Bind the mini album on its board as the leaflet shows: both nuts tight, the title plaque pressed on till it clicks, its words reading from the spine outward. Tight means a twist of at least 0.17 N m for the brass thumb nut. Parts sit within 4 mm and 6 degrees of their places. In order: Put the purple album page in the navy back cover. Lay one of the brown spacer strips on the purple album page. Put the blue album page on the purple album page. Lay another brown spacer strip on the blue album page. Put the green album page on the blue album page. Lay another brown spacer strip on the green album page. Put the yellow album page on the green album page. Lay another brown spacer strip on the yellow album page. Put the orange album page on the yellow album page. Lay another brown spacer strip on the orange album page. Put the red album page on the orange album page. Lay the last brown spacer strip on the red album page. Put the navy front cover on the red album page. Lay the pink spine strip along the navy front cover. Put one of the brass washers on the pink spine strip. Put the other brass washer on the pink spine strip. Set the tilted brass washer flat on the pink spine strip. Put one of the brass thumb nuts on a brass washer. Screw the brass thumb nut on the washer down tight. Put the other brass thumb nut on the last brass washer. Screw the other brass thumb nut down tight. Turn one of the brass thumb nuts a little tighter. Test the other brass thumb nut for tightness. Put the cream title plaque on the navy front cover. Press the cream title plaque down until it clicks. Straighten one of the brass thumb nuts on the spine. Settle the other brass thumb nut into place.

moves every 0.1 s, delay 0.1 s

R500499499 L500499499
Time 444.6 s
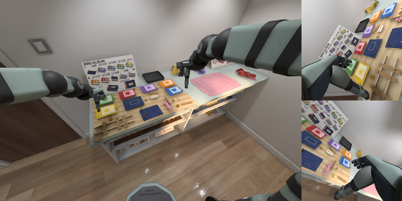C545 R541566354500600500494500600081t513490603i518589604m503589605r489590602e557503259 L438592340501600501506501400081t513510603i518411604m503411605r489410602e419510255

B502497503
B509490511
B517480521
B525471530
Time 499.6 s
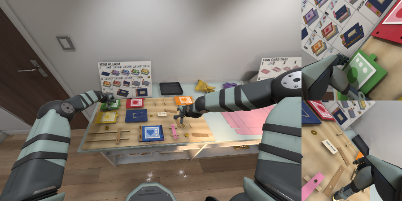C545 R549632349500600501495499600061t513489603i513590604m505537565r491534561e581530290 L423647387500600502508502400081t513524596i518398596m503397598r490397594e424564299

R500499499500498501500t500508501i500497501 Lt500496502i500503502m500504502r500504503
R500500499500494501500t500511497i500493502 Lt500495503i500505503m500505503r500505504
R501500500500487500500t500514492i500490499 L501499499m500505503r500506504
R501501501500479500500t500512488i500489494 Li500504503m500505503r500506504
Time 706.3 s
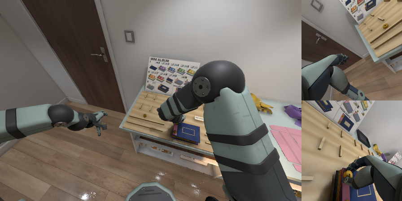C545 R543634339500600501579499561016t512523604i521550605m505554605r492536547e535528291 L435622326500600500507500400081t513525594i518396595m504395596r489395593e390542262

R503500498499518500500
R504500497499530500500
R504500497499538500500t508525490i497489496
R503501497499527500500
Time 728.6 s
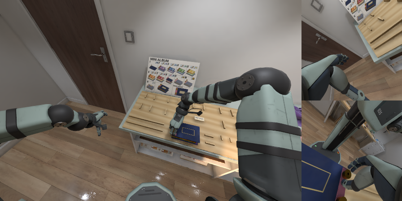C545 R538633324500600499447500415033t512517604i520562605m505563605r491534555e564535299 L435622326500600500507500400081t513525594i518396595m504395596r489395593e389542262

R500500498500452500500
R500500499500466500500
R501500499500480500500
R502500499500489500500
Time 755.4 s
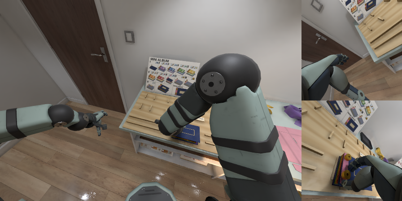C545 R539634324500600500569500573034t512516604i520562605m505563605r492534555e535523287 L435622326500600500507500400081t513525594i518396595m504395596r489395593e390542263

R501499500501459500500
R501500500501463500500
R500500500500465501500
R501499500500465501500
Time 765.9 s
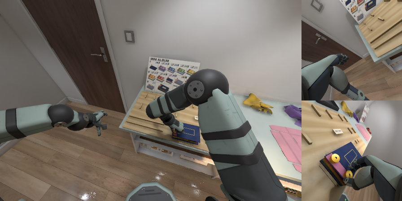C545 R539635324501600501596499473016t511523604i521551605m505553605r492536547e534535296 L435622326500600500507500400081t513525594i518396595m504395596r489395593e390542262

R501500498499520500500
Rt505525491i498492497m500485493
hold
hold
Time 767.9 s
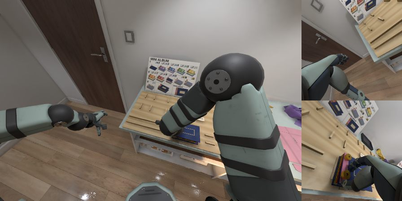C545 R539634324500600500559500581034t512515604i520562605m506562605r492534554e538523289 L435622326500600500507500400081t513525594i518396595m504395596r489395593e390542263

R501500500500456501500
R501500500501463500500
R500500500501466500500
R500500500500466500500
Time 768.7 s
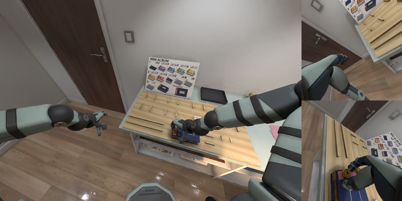C545 R538634324499600500450500587033t512516605i520562605m506562605r492534555e587528285 L434622326500600500507500400081t513525594i518396595m504395596r489395593e389542262

R499500499500483499500
R500500499500490500500
hold
R501500499500499500500
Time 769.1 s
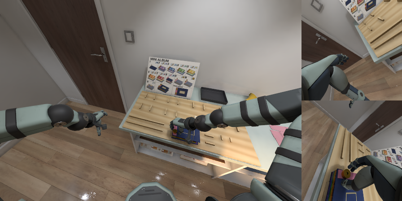C545 R538634324499600500432499573033t512516605i520562605m506562605r492534555e593530283 L435622326500600500507500400081t513525594i518396595m504395596r489395593e390542262

hold
hold
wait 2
R499500498t500504500i500497500m500497500
R498500497t500506500i500496500m500495500
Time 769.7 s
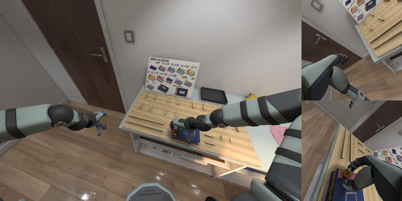C545 R538634324499600500432500573033t512516605i520562605m506562605r492534555e593530283 L435622326500600500507500400081t513525594i518396595m504395596r489395593e389542262

R498500497i500496500
Rt500505500i500496500m500495500
Rt500505500i500496500m500495500
R500500499500501500500i500496500m500495500
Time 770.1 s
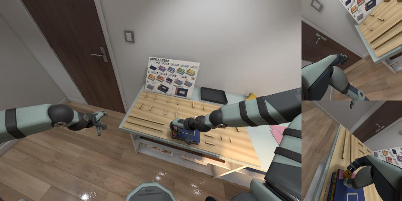C545 R538634324500600500432500573023t512522605i520557605m506557605r492534555e592530284 L435622326500600500507500400081t513525594i518396595m504395596r489395593e389542262

R500500499500507500500t500499500i500495500m500497500
R501500499500516500500t501506498i500498499m500497499
R501500499500525500500t502516495i499494498m499493497r500500498
R500500499500532500500t503525491i498490496m499490495
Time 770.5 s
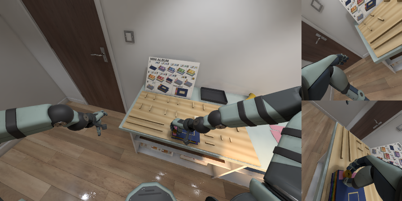C545 R538635324499600500441500581020t512522605i520554606m506554606r492534555e590529284 L434622326500600500507500400081t513525594i518396595m504395596r489395593e389542262

R499499499500534500500t504525490i498488496m499489495r500500497
R500499499500534500500t506524491
R500500499500534500500m500488494r500500498
R501499499500528500500t510523491r500500498
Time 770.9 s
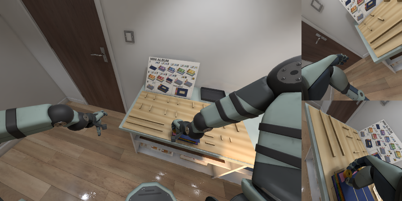C545 R538635324499600500486500599015t507526603i520553605m505554605r492534552e568522289 L435622326500600500507500400081t513525594i518396595m504395596r489395593e390542262

R501499499501515500500t512523491r500500498
hold
Rt513523491m498487494r500500498
hold
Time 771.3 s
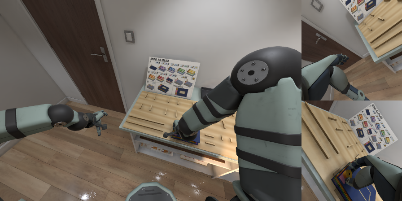C545 R538635324500600501511499599014t507526603i521553605m506554605r492534550e553521289 L435622326500600500507500400081t513525594i518396595m504395596r489395593e390542262

R501499499499504500500
R501500499499512500500t513523491i497489496m500487495r500501498
R501500499500518500500
R500499499500521500500e474504500
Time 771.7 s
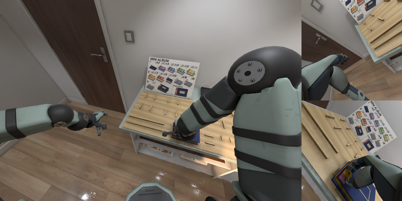C545 R538635324500600500519500598014t508526604i521553605m504553604r492534549e549521289 L434622326500600500507500400081t513525594i518396595m504395596r489395593e389542262

R500500499500519500500t513524491i497487496r500501499
hold
R501500499500503500500
R501500499t513524490m499489495r500501500
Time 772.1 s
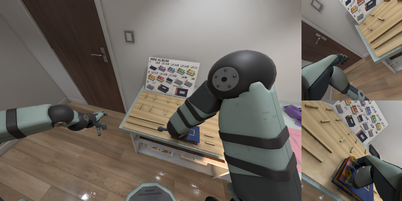C545 R538635324500600501541500591015t510526604i521554605m505553605r492535547e541522288 L435622326500600500507500400081t513525594i518396595m504395596r489395593e390542263

hold
R500500499500504500500
R499500500500511500500
R499500500500516500500
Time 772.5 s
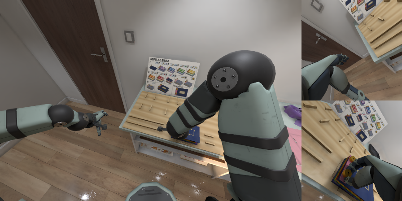C545 R538635324500600501543499590015t510526604i521554605m505553605r492536547e540522288 L435622326500600500507500400081t513525594i518396595m504395596r489395593e390542263

R499500500500517500500
R500500500500514500500t514524490i497486495
hold
hold
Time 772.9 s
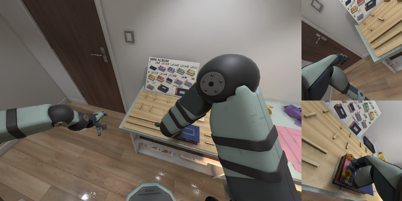C545 R538635324500600500562499578015t510526604i521554605m505553605r492536547e535524288 L435622326500600500507500400081t513525594i518396595m504395596r489395593e390542263

Rt512520493i497488496m500491496
R500500501500499501500t505508498i499495499m500497499
R500500501500498501500t500499500i500501500m500501500
R500499500500498500500
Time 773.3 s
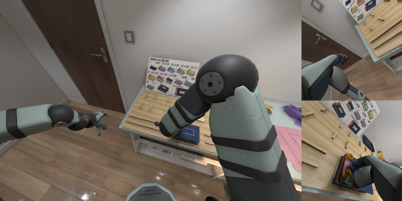C545 R538635324500600500562500578015t510526604i521554605m504552605r492536547e535524288 L435622326500600500507500400081t513525594i518396595m504395596r489395593e390542263

R500499500500500500500t501500500i500501500m500501500
Rt501500500i500501500m500501500
R500499500500501500500t502498500i500503500m500503500
Rt503493500i500506500m500507500r500499502
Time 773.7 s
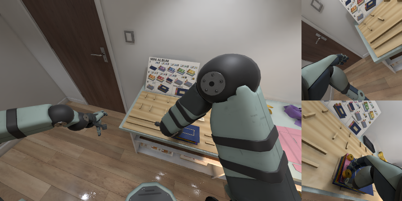C545 R538635324500600500562500579019t509524604i521556605m504554605r492536547e535523288 L435622326500600500507500400081t513525594i518396595m504395596r489395593e390542263

Rt504491500i499506500m501509500r500498505
Ri499504500m501505500r500498506
Rt501498500r500499505
R501499498r500500504
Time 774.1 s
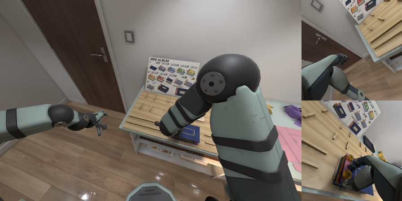C545 R538634324500600500562500578034t512516604i520562605m505563605r492534551e535523288 L435622326500600500507500400081t513525594i518396595m504395596r489395593e390542263

R501494498
R501490499t500501500r500500502
R501490501501496500500
R502491503500491500500
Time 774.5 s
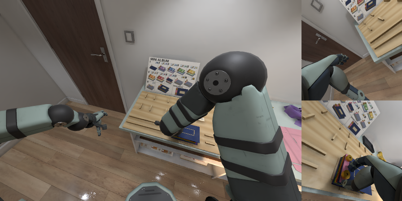C545 R538632324500600500562500578034t512516604i520562606m505562605r492534555e536521286 L435622326500600500507500400081t513525594i518396595m504395596r489395593e390542263

R504495507500484501500
R505498510500477501500
R505500512500471500500
R506499514501468500500
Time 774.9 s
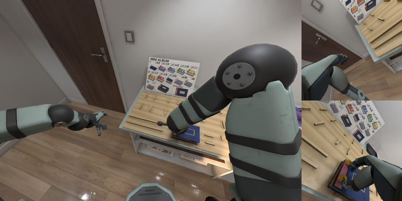C545 R539630327500600500542500591033t512516604i520562605m505562605r492534555e544519286 L435622326500600500507500400081t513525594i518396595m504395596r489395593e390542263

R506499514501467500500
R505499513500467500500
R505500512500469500500
R505500511500472500500
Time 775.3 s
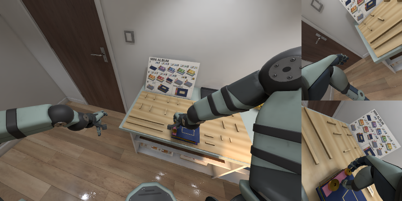C545 R540630334500600500494500600033t512516604i520562605m505562605r492534555e567520287 L435622326500600500507500400081t513525594i518396595m504395596r489395593e390542262

R504499509500478500500
R502499506501484500500
R501499503501489500500
R501499502500493500500
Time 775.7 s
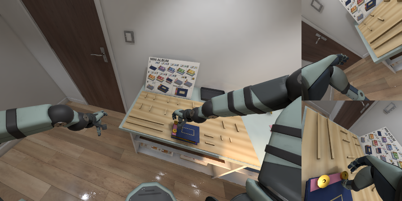C545 R542630338500600500461500592033t512516604i520562605m505562605r492534555e581525286 L434622326500600500507500400081t513525594i518396595m504395596r489395593e389542262

R501499501500496500500
R501500500500497500500
hold
R500499500500499500500
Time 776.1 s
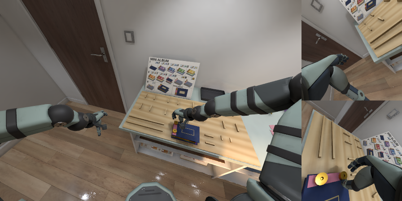C545 R542630339500600500454500589033t512516604i520562605m505562605r492534555e583526286 L435622326500600500507500400081t513525594i518396595m504395596r489395593e389542262

hold
hold
hold
hold
R502504498
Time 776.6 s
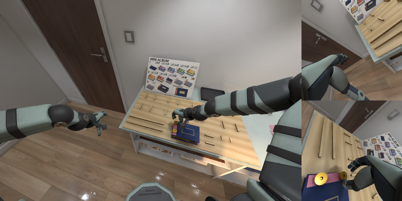C545 R542630339500600500453500588033t512516604i520562606m505562605r492534555e583526286 L435622326500600500507500400081t513525594i518396595m504395596r489395593e389542262

R502508498
R502509498
R501508499
R500505499
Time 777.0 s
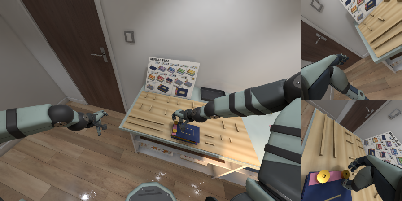C545 R543633339500600500453500588033t512516604i520562605m505562605r492534555e584527287 L435622326500600500507500400081t513525594i518396595m504395596r489395593e389542262

hold
hold
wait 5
R499500499t500503500i500496500m500497500
R499501499t500505500i500494500m500495500
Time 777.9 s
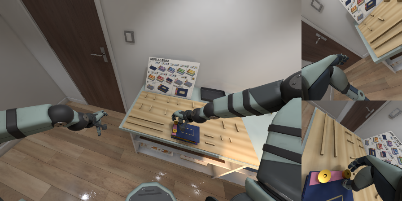C545 R542634339500600500453500588033t512516604i520562605m505562605r492534555e584528288 L435622326500600500507500400081t513525594i518396595m504395596r489395593e389542262

hold
Rt500504500i500494500m500495500
Rt500504500i500494500m500495500
R500499499500501501500t500499500i500494500m500495500
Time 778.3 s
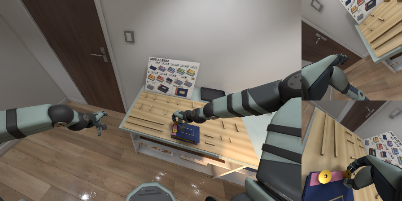C545 R542635339500600500453500588022t513521604i520555606m505556605r492534555e583529288 L435622326500600500507500400081t513525594i518396595m504395596r489395593e389542262

R500499499500507501500i500498500m500495500
R500500499500516500500m500495500e491499503
R500500498500528499500t500502500i500497499m500499500e478496507
R501500498500537499500t501512498i499493498m500496498r500500499
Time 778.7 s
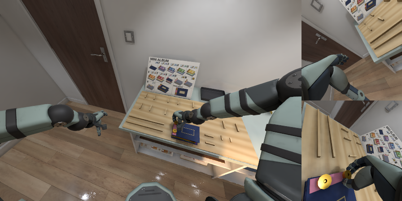C545 R542634339499600500469500595021t512519604i520553606m506552606r492534555e582528289 L434622326500600500507500400081t513525594i518396595m504395596r489395593e389542262

R501500498500530500500t502521494i498488496m499491495r500500497
R500499499500514500500t503525491i497486495m499487494
R501499499m499487494
Rt506524491i497487495m499486494r500500498
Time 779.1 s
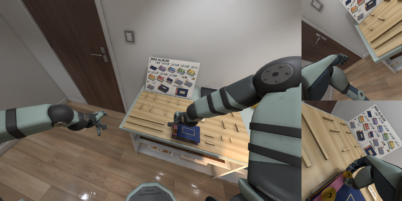C545 R542634339500600500503500600016t510523604i520550605m505553605r492534553e569526292 L435622326500600500507500400081t513525594i518396595m504395596r489395593e390542262

Rr500500498
R502499499500505500500i497486495r500500498
R502499499500513500500
R502500499500523499500r500500498
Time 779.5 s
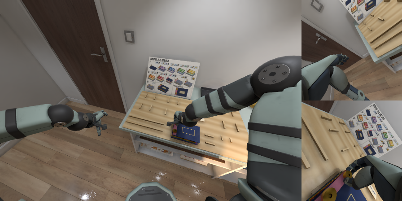C545 R542634339499600500508500600015t510524604i520551606m504552605r492534551e568526292 L435622326500600500507500400081t513525594i518396595m504395596r489395593e390542262

R502500499500532499500
R502500498500528500500
R503500498500514500500t510524491r500501498
hold
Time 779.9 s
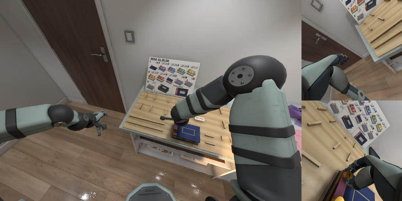C545 R542634339500600501542499591015t507524604i520550605m504553606r492534549e554526294 L435622326500600500507500400081t513525594i518396595m504395596r489395593e390542262

hold
hold
R502500498499501499500t510524491i498486494m501487494r500501499
R502500498499508500500
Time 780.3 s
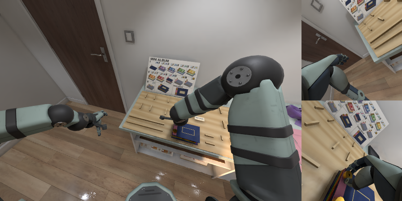C545 R542634339500600501545499589015t509524604i520550606m504552606r492535548e553526294 L435622326500600500507500400081t513525594i518396595m504395596r489395593e390542262

R501500499500516500500
R501500499500525500500
R501500499499531500500t512525491
R501500498500522500500
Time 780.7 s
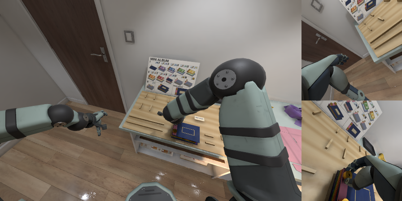C545 R542634339500600501568499573014t507524604i522549605m506553606r492536547e547528295 L435622326500600500507500400081t513525594i518396595m504395596r489395593e390542262

R501500498
Rt515525490m499485493
hold
R501500499499502500500
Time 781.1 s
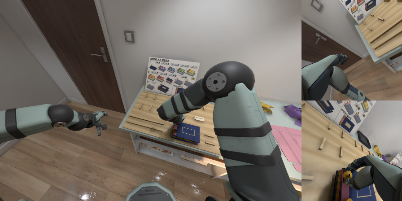C545 R542634339500600501577499564014t508524604i522549605m506553606r492536547e543530295 L435622326500600500507500400081t513525594i518396595m504395596r489395593e390542262

R501500499499508500500t515525490i495486494
R501500499500514500500
R501500499500516500500
R501500498500515500500
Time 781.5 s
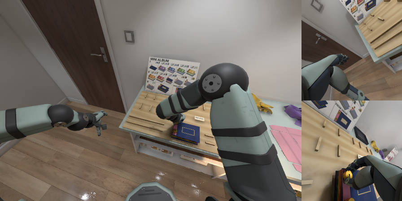C545 R542634339501600501585499552015t508523604i521549605m506553606r492536547e542531296 L435622326500600500507500400081t513525594i518396595m504395596r489395593e390542262

R501500498500509501500t516526490
Rm499487494
hold
hold
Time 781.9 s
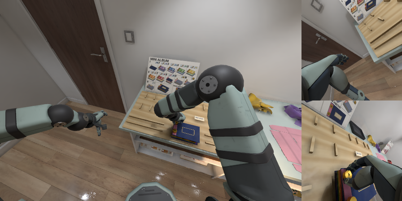C545 R542634339500600500590500543015t509523604i520551606m506552605r492536547e541532297 L435622326500600500507500400081t513525594i518396595m504395596r489395593e389542262

R500500500500499500500t512520493i497488495m499490495
Rt504507499i499496499m499497499
R500499500500498500500t500499500i500501500m500501500
hold
Rt501499500i500501500
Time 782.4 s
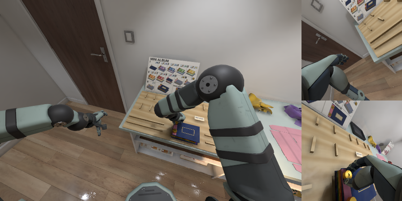C545 R542634339500600500589500545017t508522604i520552606m506553606r492536547e541532297 L435622326500600500507500400081t513525594i518396595m504395596r489395593e390542262

R500499499501502500500m500500499
Rt501497500i500503500m500502500
R501499499t503494500i500509499m500507499r500499502
Rt504493500i499511499m499509499r500498505
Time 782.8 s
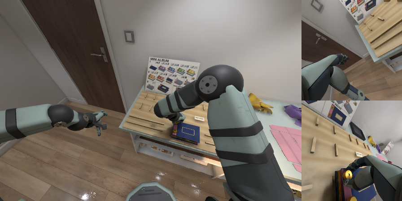C545 R542634339500600501590499544020t508521604i520553606m506555606r492536547e540532297 L435622326500600500507500400081t513525594i518396595m504395596r489395593e390542262

Rt503496500i499507499r500498506
Rt502500500i500503500m499503500r500499505
Rr500500504
Ri500499500
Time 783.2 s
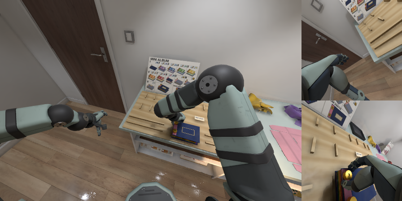C545 R542634339500600501590499544035t512515604i520563605m505564605r492534552e541532297 L435622326500600500507500400081t513525594i518396595m504395596r489395593e390542262

R502500499i500499500m500499500r500500502
hold
hold
hold
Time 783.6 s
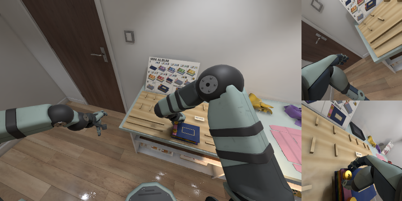C545 R543634339500600501590499544033t512516604i520562605m505563605r492534555e541532297 L435622326500600500507500400081t513525594i518396595m504395596r489395593e390542262

R501493499
R501488499500499500500
R501489497500495500500
R500492495500489500500
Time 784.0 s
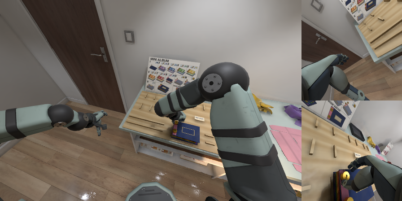C545 R543632339500600501589499545033t512516604i520562605m505562605r492534555e541530295 L435622326500600500507500400081t513525594i518396595m504395596r489395593e390542262

R499495494500480500500
R498498492500472501500e517489494
R498500489500468501500e522490495
R498500489500466500500
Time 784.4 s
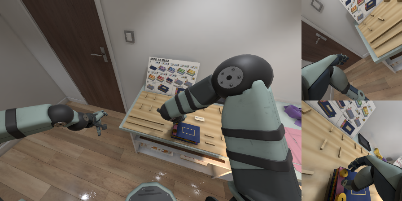C545 R542630337500600501573499569033t512516604i520562605m505562605r492534555e546525293 L435622326500600500507500400081t513525594i518396595m504395596r489395593e390542262

R498500489500465500500
R498499489500464501500
R498499489500464501500
R498500489500464500500
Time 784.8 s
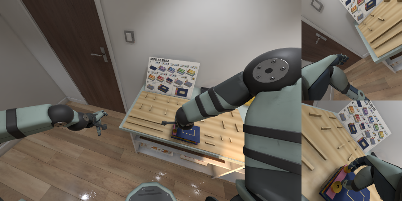C545 R540630332500600500521500598033t512516604i520562605m505562605r492534555e559521290 L435622326500600500507500400081t513525594i518396595m504395596r489395593e390542262

R498499489500465500500
R498499490500466500500
R499499491501470500500
R499500493500477500500
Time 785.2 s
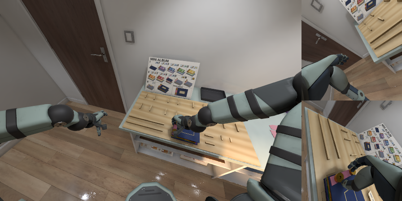C545 R539630327500600500470500595033t512516604i520562605m505562605r492534555e582524285 L434622326500600500507500400081t513525594i518396595m504395596r489395593e389542262

R499500495500483500500e523512494
R499499496500489500500e516509496
R499499497500493500500e508505498
R500500498500496500500
